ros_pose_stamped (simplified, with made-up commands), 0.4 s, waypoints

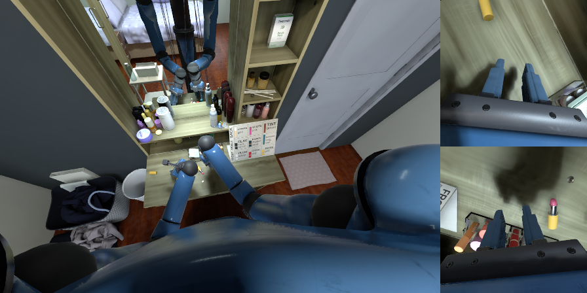R 469 -37 64, 5 -8 -100, -50 86 -9, 30. L 480 178 49, 42 48 -77, 81 -58 9, 31. Base. Camera 98 -13 828, 52 -10 -85, -19 -98 0
right_pose: {position: {x: 0.4690, y: -0.0367, z: 0.0636}, orientation: {x: -0.261, y: 0.964, z: -0.043, w: 0.013}}
right_gripper: {position: 0.0296}
left_pose: {position: {x: 0.4800, y: 0.1783, z: 0.0486}, orientation: {x: -0.829, y: -0.444, z: -0.319, w: 0.117}}
left_gripper: {position: 0.0313}
base: {forward: 0.0000, left: 0.0000, turn_left: 0.000}

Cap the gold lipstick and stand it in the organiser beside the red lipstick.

right_pose: {position: {x: 0.4778, y: 0.0490, z: 0.0438}, orientation: {x: -0.259, y: 0.963, z: -0.019, w: -0.065}}
left_pose: {position: {x: 0.4942, y: 0.3003, z: 0.0457}, orientation: {x: -0.741, y: -0.601, z: -0.230, w: 0.192}}
base: {forward: -0.0002, left: -0.0001, turn_left: 0.000}
